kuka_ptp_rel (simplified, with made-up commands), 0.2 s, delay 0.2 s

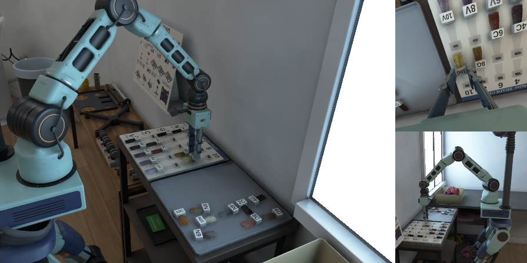R joints -27 44 -22 97 22 43 -4, 539 101 58, 0 0 -100, 3 100 0, 31. Torso joints 360. Base. Camera -31 -864 760, 45 75 -48, 87 -49 5

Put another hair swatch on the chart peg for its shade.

PTP_REL {A1 -0.09, A2 0.58, A3 0.28, A4 0.12, A5 0.24, A6 -0.70, A7 0.09}
GRIP(0.0)
